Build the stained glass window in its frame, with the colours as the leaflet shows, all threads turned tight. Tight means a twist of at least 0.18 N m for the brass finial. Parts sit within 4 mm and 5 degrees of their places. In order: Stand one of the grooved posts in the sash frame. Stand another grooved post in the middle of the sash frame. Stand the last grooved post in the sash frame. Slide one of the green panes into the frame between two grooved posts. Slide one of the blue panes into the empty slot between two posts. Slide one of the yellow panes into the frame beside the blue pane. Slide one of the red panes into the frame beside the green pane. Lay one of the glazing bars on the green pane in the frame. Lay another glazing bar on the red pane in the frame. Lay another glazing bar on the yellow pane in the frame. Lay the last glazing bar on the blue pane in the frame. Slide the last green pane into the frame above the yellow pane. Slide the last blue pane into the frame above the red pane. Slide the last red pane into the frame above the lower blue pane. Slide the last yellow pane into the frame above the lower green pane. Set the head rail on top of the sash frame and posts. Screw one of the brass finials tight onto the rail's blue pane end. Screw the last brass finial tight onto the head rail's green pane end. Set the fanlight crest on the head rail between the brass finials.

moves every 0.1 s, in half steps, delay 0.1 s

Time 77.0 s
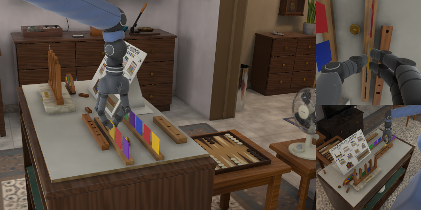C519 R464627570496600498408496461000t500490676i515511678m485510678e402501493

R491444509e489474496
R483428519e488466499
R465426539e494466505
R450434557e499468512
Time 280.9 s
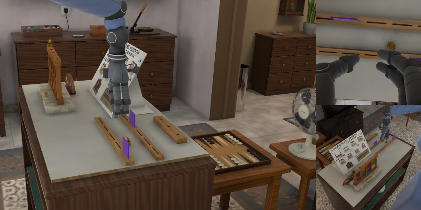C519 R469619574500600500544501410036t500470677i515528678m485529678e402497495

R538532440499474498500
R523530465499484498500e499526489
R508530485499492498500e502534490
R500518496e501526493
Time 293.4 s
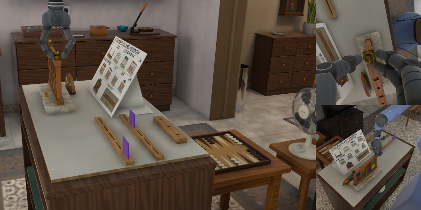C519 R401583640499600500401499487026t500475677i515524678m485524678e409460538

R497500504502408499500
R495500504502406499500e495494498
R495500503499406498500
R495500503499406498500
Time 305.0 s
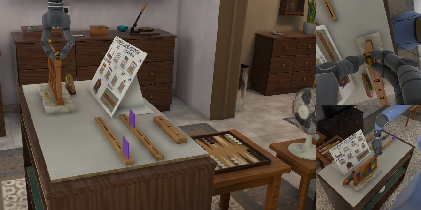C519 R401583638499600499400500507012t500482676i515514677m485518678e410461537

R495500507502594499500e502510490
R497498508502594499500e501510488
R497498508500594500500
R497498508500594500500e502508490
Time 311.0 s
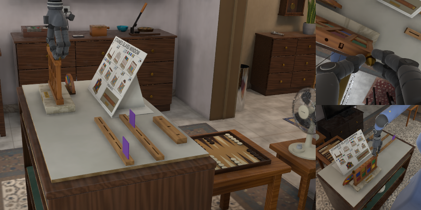C519 R400583640500600500560500420013t500483676i515516678m485521678e407456539

R496500500500594500500
R494500501500594500500e501506493
R494500501500594500500
R494500501498594501500
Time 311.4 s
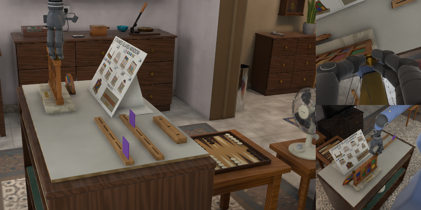C519 R401583640500600500493500400013t500483676i515516678m485520678e408458538

R493500503498594501500e503506492
R493500503500594500500e499504494
R493500503500594500500e500508491
R493500503500592500500e502510490
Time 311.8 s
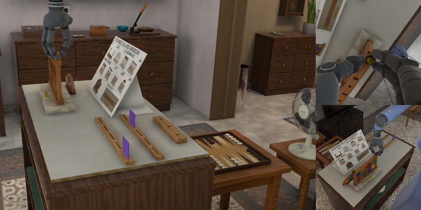C519 R401583639500600500429500430013t500483676i515516678m485520678e409459538

R494500505500592500500e503508492
R494500505500594500500e504510489
R494500505500594500500e504510489
R495500507500594500500e503508492
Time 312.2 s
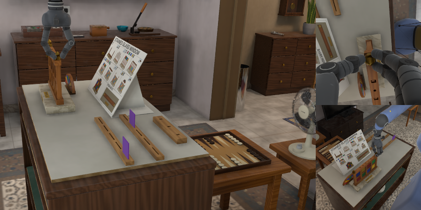C519 R401583639500600499400500493013t500482676i515515678m485519677e410461537

R495500507502594499500e501508488
R495500507502594499500e500510487
R495500507501594502500e501510488
R497500508501594502500e502510490
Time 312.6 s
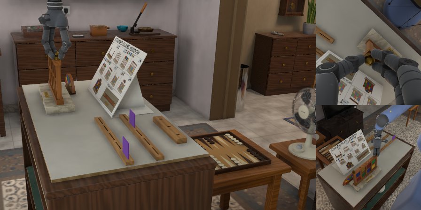C519 R400583638500600499420501560013t500481677i515514678m485519677e410463536

R497500508502594499500
R496500506502594499500e501508488
R498500505502594499500
R498500505500594500500i500493497m500494498
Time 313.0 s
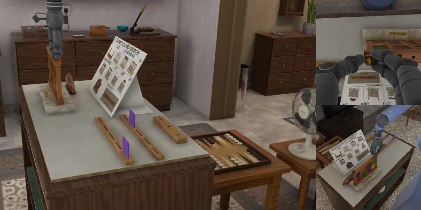C519 R400583638500600499479500598013t500481677i515514678m485518677e411464536

R498500505500594500500t500507498i500496499m500497499e500508491
R498500505502594499500t500499500i500501500m500501500
R498500505502588499500t500498500i500502500m500502500e497504490
R499500503500572500500t500498500i500503500m500503500
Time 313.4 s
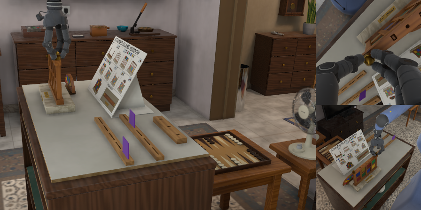C519 R400583639500600500548501587014t500480677i515514678m485518677e412466536

R496500502500542500500t500497499i500504500m500504500
R496502502500494500500t500497499i500507500m500504500
R496500502500452500500m500502500
R498500501500426500500i500505500e494494492
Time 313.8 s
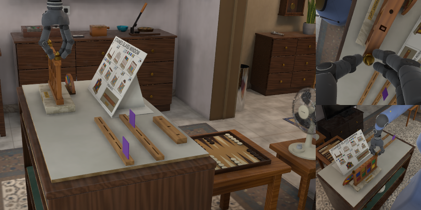C519 R400583639499600500572501570022t500476677i515519678m485522677e412467536

R498500501500412500500
R498500501500406500500e495492494
R498502501500406500500
R498502501500406500500e495494494
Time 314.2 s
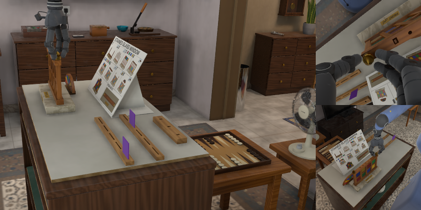C519 R400583639499600500517501599026t500474676i515524678m485523677e411465536

R498502501500406500500
R499500503502406499500e493492495
R499500503502406499500
R499500503500406500500
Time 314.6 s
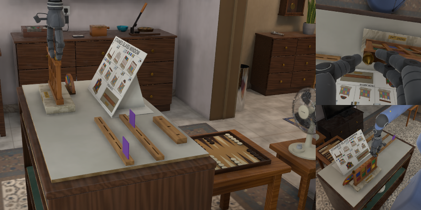C519 R400583639499600500448500585027t500474676i515524678m485523677e411464536

R499500503499406498500e495492498
R499500503499406498500
R497500504500408500500e494492496
R495500504500408500500
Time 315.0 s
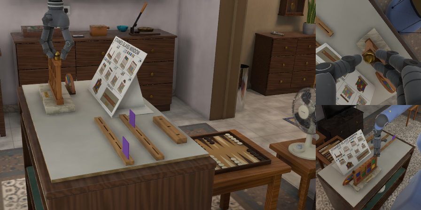C519 R401583639500600500405500530027t500474676i515524678m485523677e410462537

R497500504500406500500e494492496
R496502502500406500500
R496502502500406500500e496494495
R495500504500406500500
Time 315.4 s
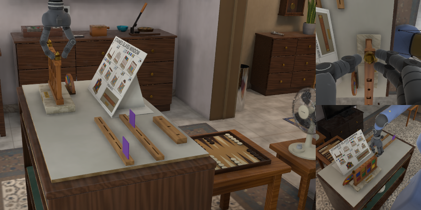C519 R401583640499600500408499460027t500474676i515524678m485523677e409461537

R495500504500406500500e496492495
R496500502502406499500
R496500502502406499500e492492493
R496500500500406500500
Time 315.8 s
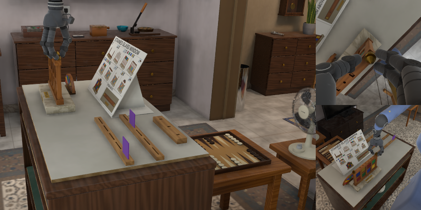C519 R400583640499600500457500410027t500474676i515524678m485523677e409459538

R495500503500406500500e495492498
R495502503500408500500
R496502500500408500500e493492495
R496500500500406500500
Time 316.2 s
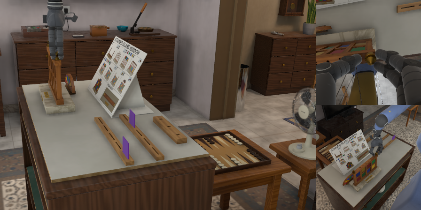C519 R400583640499600500527500404027t500474676i515524678m485523677e408457539

R496498500500406500500e492492493
R496500500500406500500
R496502500500406500500e494494492
R496502500500406500500
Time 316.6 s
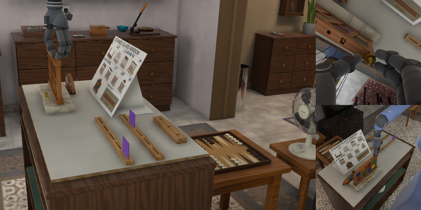C519 R400583640499600499583500445027t500474676i515524678m485523677e407456539

R496500500500414500500t500505500i500496500m500496500e494492492
R497500499500430500500
R498500501500452500500i500496500
R496502502500478500500t500504500i500496500m500502500
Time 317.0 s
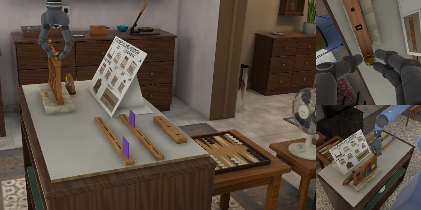C519 R400583639500600500600500505021t500478676i515521678m485521678e406454539

Rt500505500i500496500
Rt500499500i500496500
Ri500496500
R498500501500510500500i500495500
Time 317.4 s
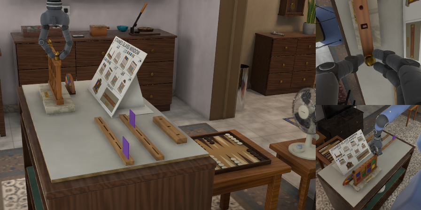C519 R399583639499600500599501515017t500480677i515517678m485523678e406454539

R498500501500532500500t500502500i500499500e497500493
R496500502500556500500t500506498i500498498m500497499
R496500502499578498500t500508498i500497498m500495499e503506492
R499502503499590498500t500508497i500496498m500495499
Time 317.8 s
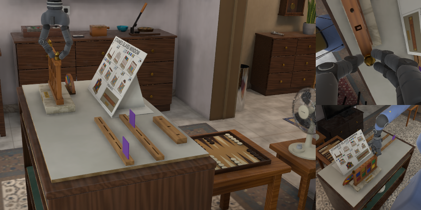C519 R400583640499600500600501492015t500481676i515515678m485523677e406455539

R499502503500592500500t500507497i500495498m500495498e503506492
R498502501500594500500t500503498i500497499m500498499
R496502502500594500500t500501500i500499500m500499500e503508492
R496504502500594500500i500498500
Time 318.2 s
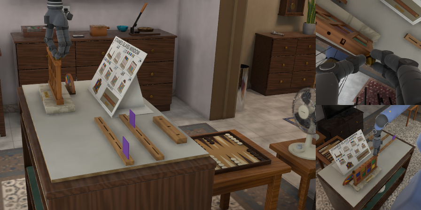C519 R400582640500600500571500430010t500484675i515514677m485520677e407456539

R496502500500594500500e501510493
R496502500500594500500m500498500
R494504501500594500500t500502500e503510492
R494504501500594500500i500497499
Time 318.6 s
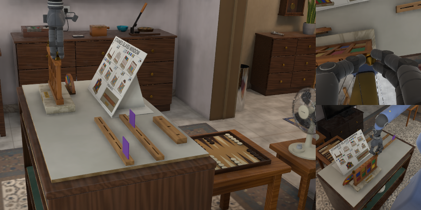C519 R401582640500600500508500400011t500483676i515514677m485521677e408458538

R495504503500594500500e504510494
R495504503500594500500t500503499i500496499m500498500
R493504503500594500500e504510494
R493504503501594502500e503508492
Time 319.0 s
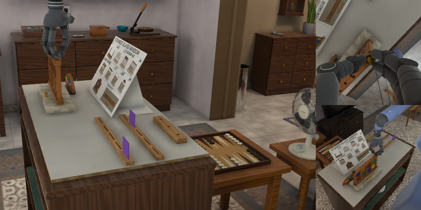C519 R401582639500600500440500420011t500483676i515514677m485520677e409459537

R493504503501594502500e503510492
R494504505501594502500e503512492
R494504505500594500500e503512492
R495504507500594500500e505512491
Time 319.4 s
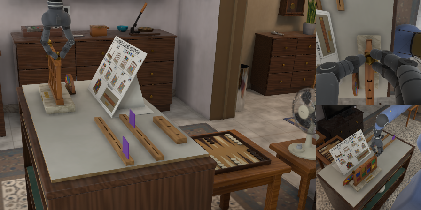C519 R401582639500600500402500479011t500483676i515513677m485519677e409461537

R496504506500594500500e506512488
R496504506500592500500
R496504506502594499500e503512488
R496504506502594499500
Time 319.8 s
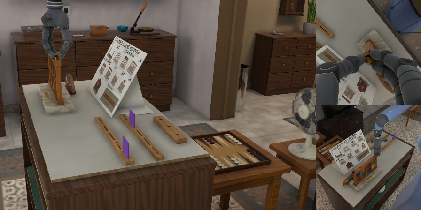C519 R401582638500600499412500548011t500482676i515512677m485518677e410462537

R496504506502594499500e501510488
R498504505502594499500
R498504505502594499500e501510488
R498504505501594502500
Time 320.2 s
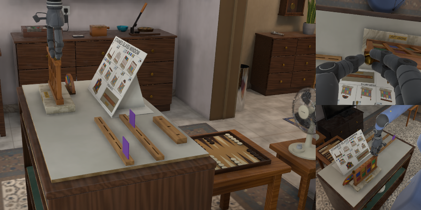C519 R400582639500600499465501594011t500481676i515512677m485518677e411464536

R498504505500594500500e502508490
R497504504502594499500
R497504504502594499500e501508488
R497504504500586500500
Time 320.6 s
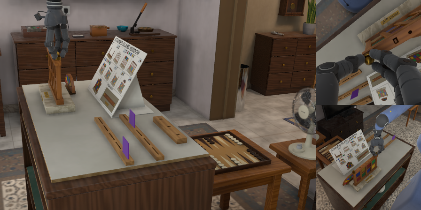C519 R400582639500600499535501594011t500481676i515511677m485518677e411466536

R499504503499568498500
R499504503499546498500t500502499i500501500
Rt500499500
R500504500502504499500t500498500i500504501m500501500
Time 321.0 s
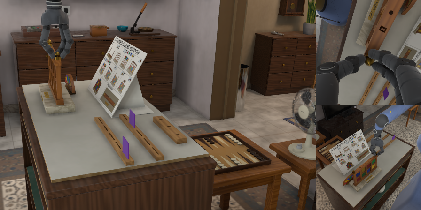C519 R399582639499600499577501564009t500482676i515508676m485520678e413467536

Rt500497500i500506501m500502500
Rt500496501i500508502m500504500
R500502500t500494500i500514502m500505500
Ri500515502
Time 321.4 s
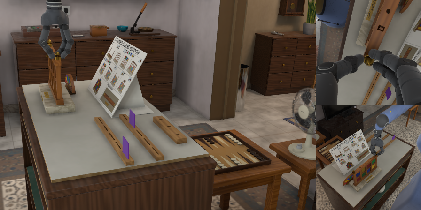C519 R400583639500600500578500562015t500479676i515511676m485522678e412467535

Rt500498500i500513502m500501500
Ri500505501m500499500
Ri500499500
R496500502500488500500e494494492
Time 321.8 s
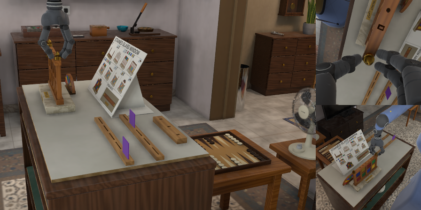C519 R400583639500600500578500562028t500475676i515526678m485525678e412467535

R498502501500468500500i500498500
R498500501500446500500
R498500501500424500500e495496494
R498500501500412500500
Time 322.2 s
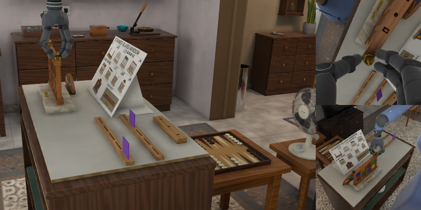C519 R400583639499600500562500579026t500475677i515524678m485524678e412467535

R498502501500408500500e494492496
R500502500500408500500
R500500500499408498500
R499500503499408498500e496494495
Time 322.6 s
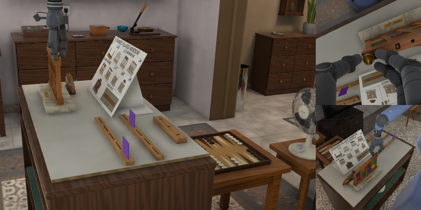C519 R400583639499600500498500600026t500475677i515524678m485524678e411465535

R499502503500408500500
R497500504500408500500e494492496
R499500503500408500500
R497500504500408500500e496492495
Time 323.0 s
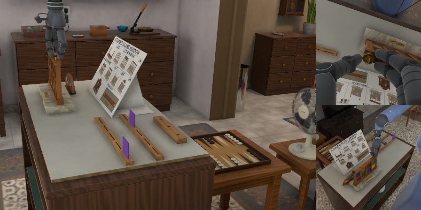C519 R400583639499600500434500575026t500475677i515524678m485524678e411464536

R497502504500408500500
R499500503500408500500e494492496
R499500503500406500500
R496500502502404499500e492492497
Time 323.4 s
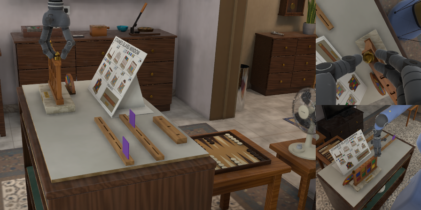C519 R401583639499600500401499514026t500475677i515524678m485524678e410462537

R495502503502404499500
R495500504500404500500
R497500504499408498500e496492500
R497502504499426498500
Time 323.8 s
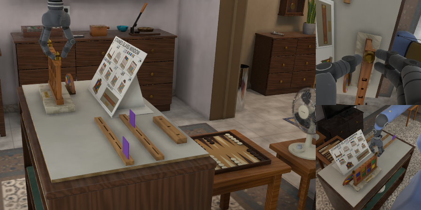C519 R400583640499600500417499444026t500475677i515524678m485524678e410461537

R496502502500446500500
R496506502500472500500
R497510499
hold
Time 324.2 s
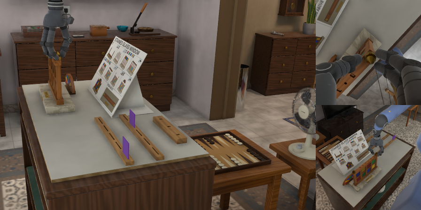C519 R400583640500600499447499415026t500475677i515524678m485524678e409460538

R496502502
R495500503500500500500t500501500e495496494
R496500502t500505500i500495500m500496500e495496494
Re497498490
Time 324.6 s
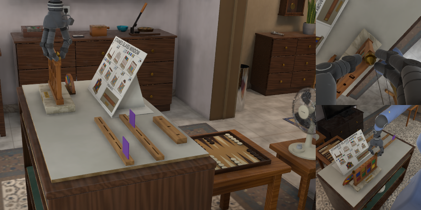C519 R400584640500600500447499415026t500475677i515524678m485524678e409460538

Rt500505500i500495500m500496500
Rt500505500i500501500m500496500
Rt500502500i500501500m500496501
Rt500499500m500500501
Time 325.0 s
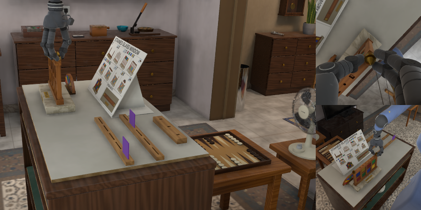C519 R401584640499600500447499415017t500481677i515522678m485519678e409460538

Rt500505498i500494498m500497499
Rt500510496i500491497m500494497
Rt500510496i500491497
Rm500494498
Rt500509497i500492498
Rm500494498
Rt500510496i500491497
Rt500516493i500487495m500489495
Rt500520491i500484494m500486494
R496500502500508500500t500520491i500483494
R496500502500522500500t500521491
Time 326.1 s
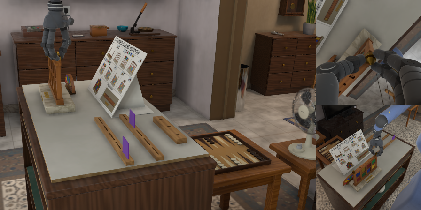C519 R400584640499600500446499416012t500483676i515519678m485516677e409460538

R498500501500530500500t500521490i500482493m500486494
R496500500500534500500t500523489i500481493m500484494
R496500500500534500500t500524488i500480492m500483493
R495500503500534500500i500481492e497498493
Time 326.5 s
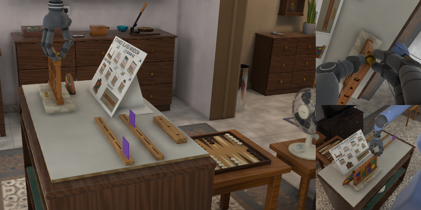C519 R401584640499600499429499429013t500483676i515518678m485518677e410461538

R493500503502536499500m500481492
R493500503502536499500
R491500504502526499500i500484493m500480492
R492500506
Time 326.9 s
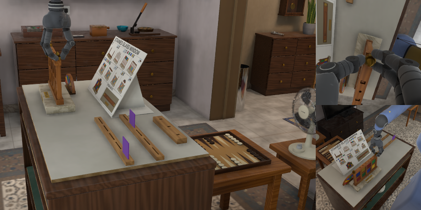C519 R401584639500600499414499448012t500483676i515515677m485519678e410461538

Ri500486494
hold
Rt500523489i500487494
Rt500511496i500494498m500490497
Rt500499500i500501500m500500501
Rt500498500i500502500m500502500
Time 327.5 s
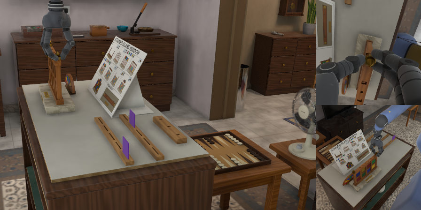C519 R401584639500600499413500450012t500482676i515515677m485519678e410461538

Rt500498500i500503500m500503500
R493500508501502502500t500497499i500505500m500504499
Rt500494500i500510501m500506500
Rt500494500i500511501m500504500
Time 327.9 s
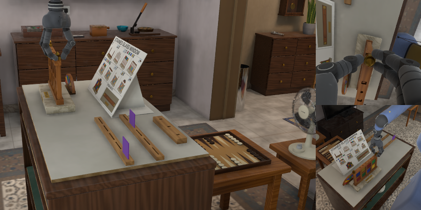C519 R401584639500600499413499451019t500478676i515517677m485523678e410461538

Ri500512501m500501500
Rt500499500i500511501m500499500
Ri500506501
Ri500499500
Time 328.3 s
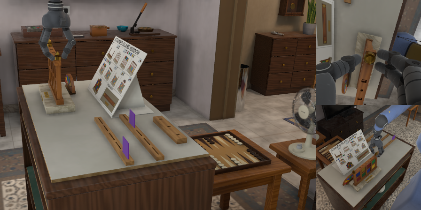C519 R400584640500600499413499451031t500473676i515529678m485525678e410461538

Ri500496500
hold
hold
R496498502
